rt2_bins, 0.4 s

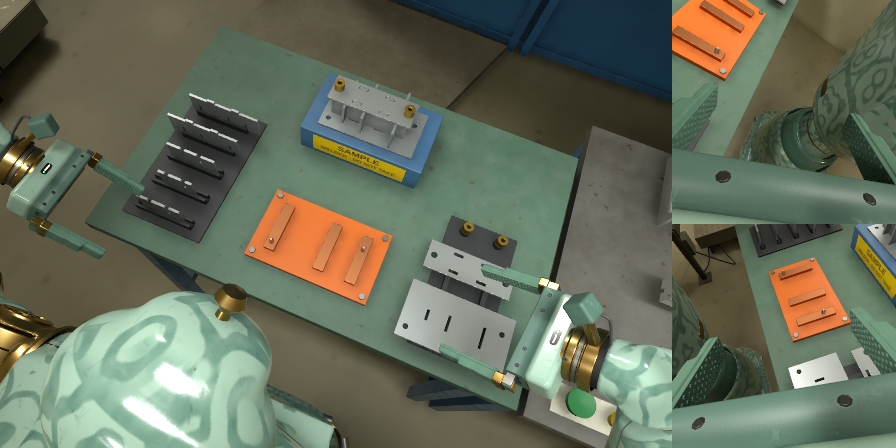R 365 -245 278, 17 82 -55, 98 -17 5, 110. L 311 265 219, 0 -85 -53, -95 -16 27, 110. Base. Camera 176 -101 859, 37 10 -92, 38 -92 5

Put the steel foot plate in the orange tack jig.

0 132 123 109 113 130 131 0 135 131 120 143 123 122 63 128 128 128
